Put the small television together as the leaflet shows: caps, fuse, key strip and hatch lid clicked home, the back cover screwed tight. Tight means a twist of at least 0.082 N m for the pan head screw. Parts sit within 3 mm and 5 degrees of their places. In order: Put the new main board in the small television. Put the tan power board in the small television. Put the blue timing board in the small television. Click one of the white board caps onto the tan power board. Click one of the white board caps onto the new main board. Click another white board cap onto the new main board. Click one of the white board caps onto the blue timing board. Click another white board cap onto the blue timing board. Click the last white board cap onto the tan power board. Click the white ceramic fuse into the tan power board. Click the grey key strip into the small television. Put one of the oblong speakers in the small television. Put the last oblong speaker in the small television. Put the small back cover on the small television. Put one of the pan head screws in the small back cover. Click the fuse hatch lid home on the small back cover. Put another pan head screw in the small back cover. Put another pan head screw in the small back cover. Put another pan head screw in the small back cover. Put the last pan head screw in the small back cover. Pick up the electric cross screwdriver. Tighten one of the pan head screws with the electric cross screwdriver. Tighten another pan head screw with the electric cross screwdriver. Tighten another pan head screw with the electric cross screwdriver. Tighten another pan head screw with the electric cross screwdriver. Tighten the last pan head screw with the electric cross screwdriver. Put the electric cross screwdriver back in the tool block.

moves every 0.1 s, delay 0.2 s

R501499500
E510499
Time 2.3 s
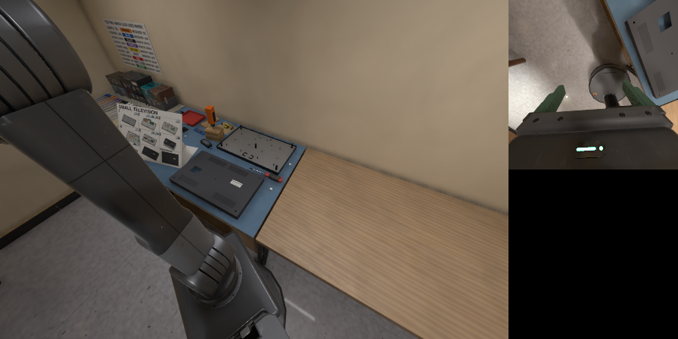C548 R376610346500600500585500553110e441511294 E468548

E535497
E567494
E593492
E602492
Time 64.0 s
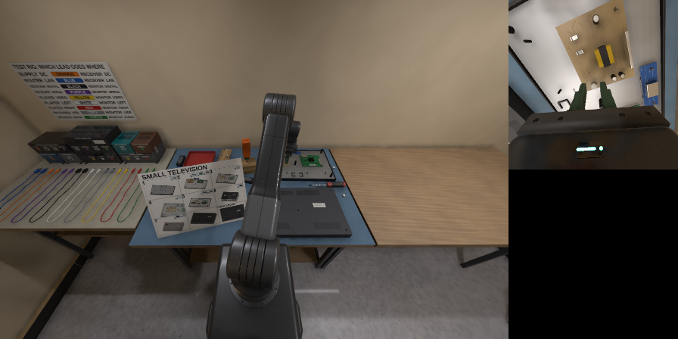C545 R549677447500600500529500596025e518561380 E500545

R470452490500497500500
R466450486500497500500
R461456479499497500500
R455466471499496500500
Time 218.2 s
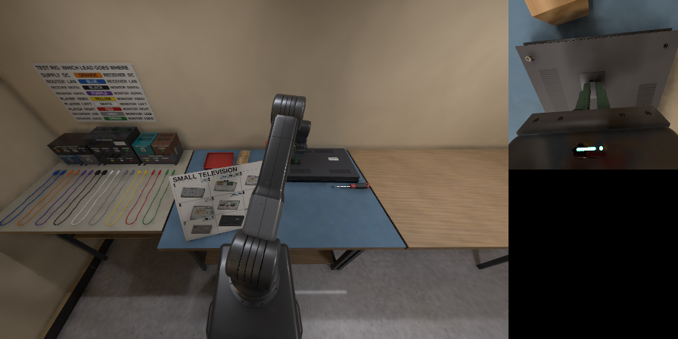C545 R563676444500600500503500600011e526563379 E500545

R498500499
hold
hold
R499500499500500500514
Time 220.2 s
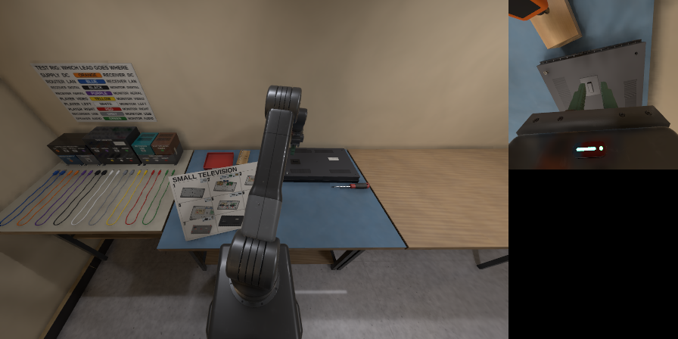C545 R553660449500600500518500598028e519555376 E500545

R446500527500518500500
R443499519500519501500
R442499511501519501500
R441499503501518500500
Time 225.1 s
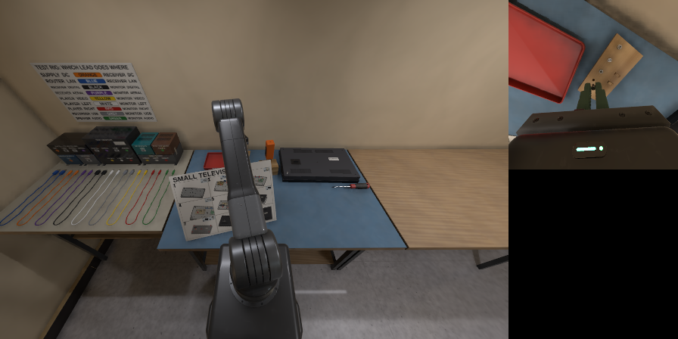C545 R477678461500600500586500552008e477568383 E500545

R500499499
hold
R501498499
R504493498
R508487498
R515475497
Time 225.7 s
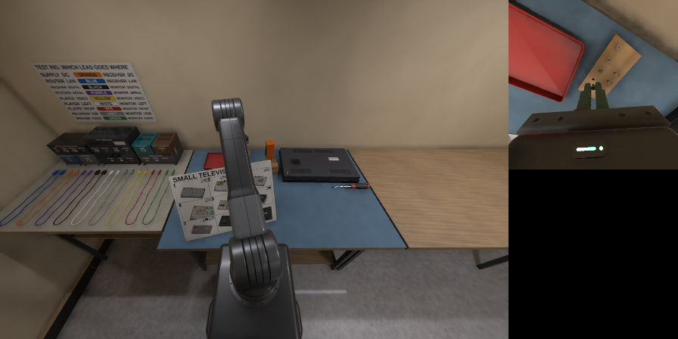C545 R477677461500600500586500552008e478567383 E500545

R522464496
R530454495500501500500
R537452494
R544456493
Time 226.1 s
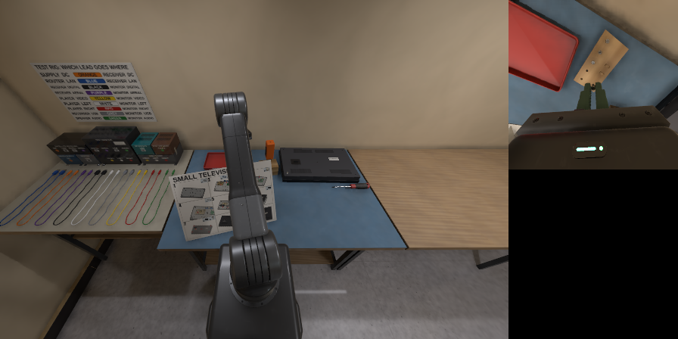C545 R485664460500600501586500552008e484557378 E500545

R551464492
R558475491500501500500
R561485491
R562495491
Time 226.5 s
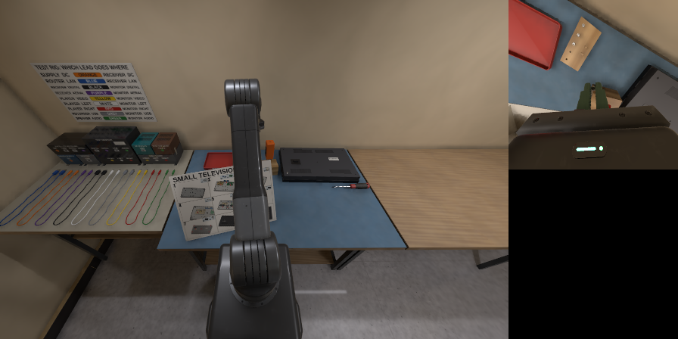C545 R502647458499600501586500551008e492549374 E500545

R563501491500501499500
R563507490
R562511491
R560516491
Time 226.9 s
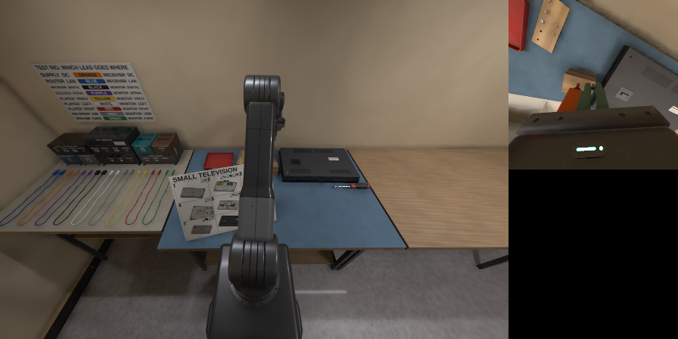C545 R530644453499600500587500550008e506547372 E500545

R559521491500501500500
R558524491
R557526491
R556527491
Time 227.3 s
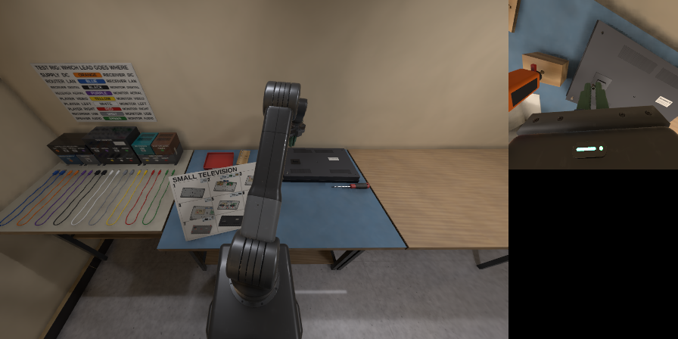C545 R557651449499600500587501549008e520553374 E500545

R554527492500501499500
R548524493
R540520493
R528513495
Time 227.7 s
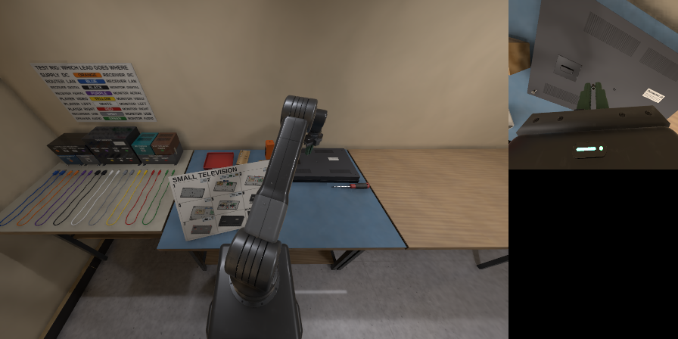C545 R582664446499600500588501548008e535565376 E500545

R516507497
R506503498
hold
hold
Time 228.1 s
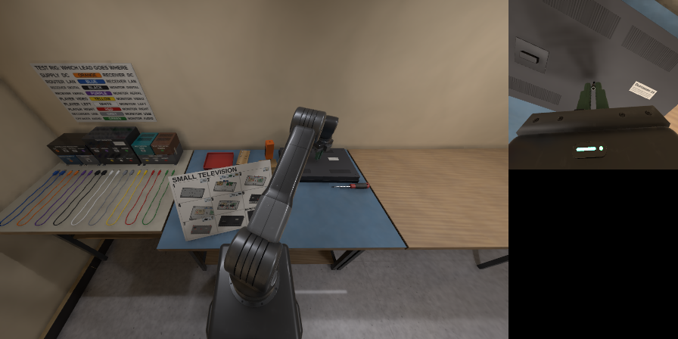C545 R595671444499600500588501548008e543574377 E500545

hold
hold
R498498499
R497498499
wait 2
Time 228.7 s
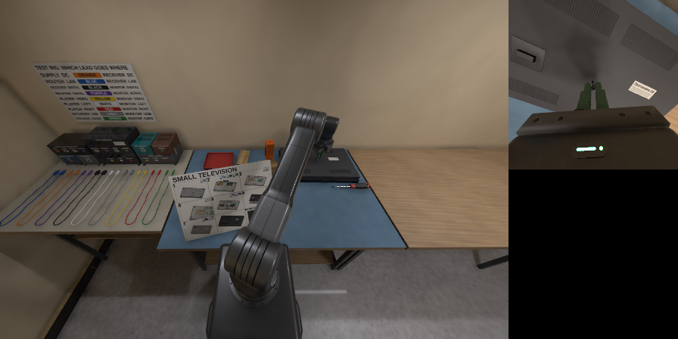C545 R596671444500600500588500548008e543574377 E500545

hold
R500503499
R501506499
R500508499501500500500
R499507499
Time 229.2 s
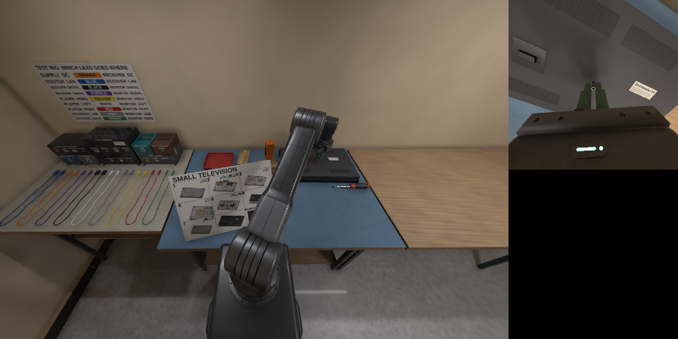C545 R596672444500600500588500548008e543574377 E500545

R499507499
R499506499
hold
hold
